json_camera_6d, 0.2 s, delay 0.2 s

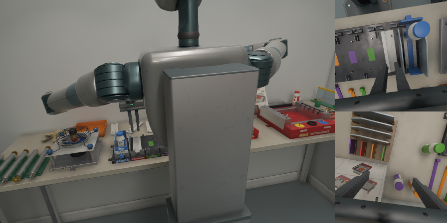R 281 -80 1298, 6 93 38, -98 12 -14, 128. L -177 96 1099, 6 92 38, -98 12 -14, 20. Base. Camera 601, -6 -92 -38
{"right": {"position": [0.281, -0.080, 1.298], "rotation": [0.178, 0.361, -0.915, -0.982, 0.119, -0.145], "gripper": 0.128}, "left": {"position": [-0.177, 0.096, 1.099], "rotation": [0.179, 0.362, -0.915, -0.982, 0.121, -0.144], "gripper": 0.020}, "base": [0.000, 0.000, 0.000]}

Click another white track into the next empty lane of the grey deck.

{"right": {"position": [0.281, -0.080, 1.298], "rotation": [0.179, 0.361, -0.915, -0.982, 0.119, -0.145], "gripper": 0.128}, "left": {"position": [-0.259, 0.062, 1.201], "rotation": [0.213, 0.355, -0.910, -0.975, 0.135, -0.176], "gripper": 0.020}, "base": [0.000, 0.000, 0.000]}
